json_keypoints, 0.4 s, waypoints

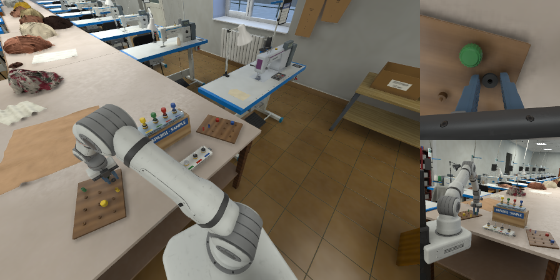R 572 366 24, 0 0 -100, 30 -95 0, 28. Base. Camera -5 113 730, 61 -32 -73, -46 -89 0
{"arm": {"points": [571.9, 366.1, 144.2, 564.6, 388.7, 24.2, 579.0, 343.0, 24.3]}, "base": [0.0, 0.0, 0.000]}

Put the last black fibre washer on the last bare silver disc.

{"arm": {"points": [572.1, 366.3, 143.8, 567.7, 379.9, 23.8, 576.4, 352.2, 23.9]}, "base": [0.2, 0.0, 0.000]}
